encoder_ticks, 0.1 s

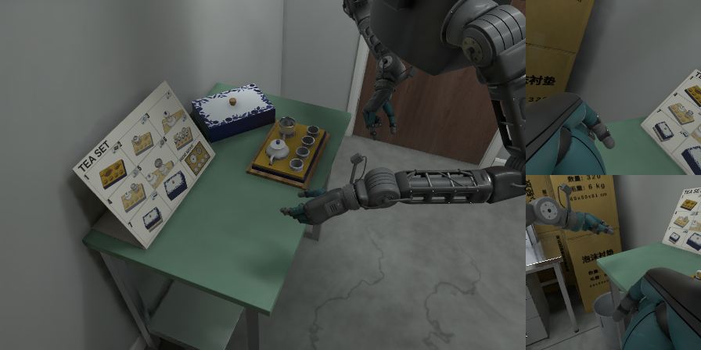R joints -37 42 -68 133 -67 -37 110, 75 44 137, 2 69 -73, 99 9 11, 39, tips 15 10 124, 15 84 126, 6 44 74, -10 40 66. L joints -20 38 -7 119 34 -26 66, 476 215 175, 35 -76 -55, -91 -42 0, 35, tips 15 -12 124, 15 -81 125, 6 -43 74, -10 -40 66. Torso joints 475. Base. Camera 810 802 970, -27 -64 -72, -92 40 0
1631,2529,1275,3556,1280,1622,3298,39,15,10,124,15,84,126,6,44,74,-10,40,66,1816,2480,1972,3406,2435,1749,2801,35,15,-12,124,15,-81,125,6,-43,74,-10,-40,66,475,0,0,2048

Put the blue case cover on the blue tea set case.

1673,2479,1379,3564,1335,1512,3262,39,15,10,124,15,84,126,6,44,74,-10,40,65,1817,2480,1972,3405,2435,1749,2801,35,15,-12,124,15,-81,125,6,-44,74,-10,-40,65,475,0,0,2048
